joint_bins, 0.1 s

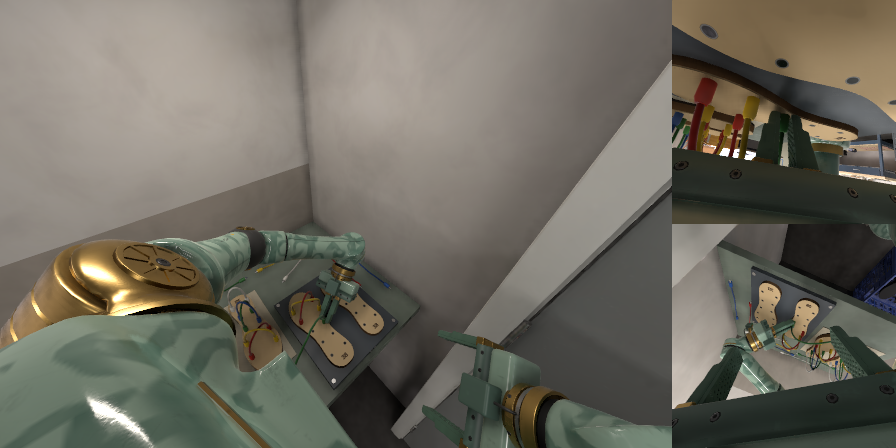R joints 73 31 -87 136 71 -73 8, 309 36 241, 17 63 -76, -83 -32 -45, 100. L joints 42 46 -61 75 135 -132 -92, 315 318 34, -66 -17 -73, 26 -97 0, 11. Torso joints 397. Base. Head 46 39. Camera 104 60 642, 54 56 -63, 72 -70 0

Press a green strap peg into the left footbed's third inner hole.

128 128 128 129 128 128 128 232 128 130 128 131 129 128 129 0 128 128 128 128 128 128
